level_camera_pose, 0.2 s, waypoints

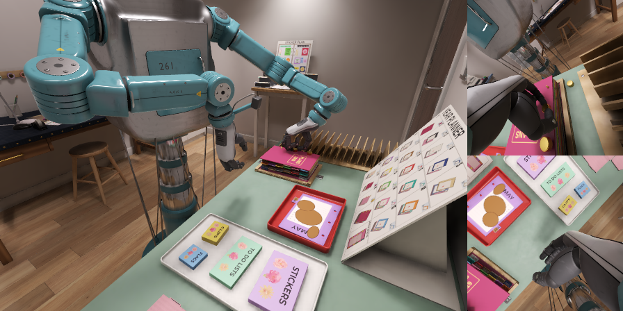R 17 296 605, 42 62 66, -33 79 -52, 30, tips 15 24 125, 21 70 126, 4 69 126. L 221 376 792, 0 100 0, 99 0 -11, 4, tips 21 -32 106, 18 -59 109, 7 -44 64. Base. Camera 427, -1 44 90, 100 2 0
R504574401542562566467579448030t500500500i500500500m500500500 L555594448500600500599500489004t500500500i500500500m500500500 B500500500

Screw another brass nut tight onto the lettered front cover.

L555594448500600500600500494000t500499500i500501500
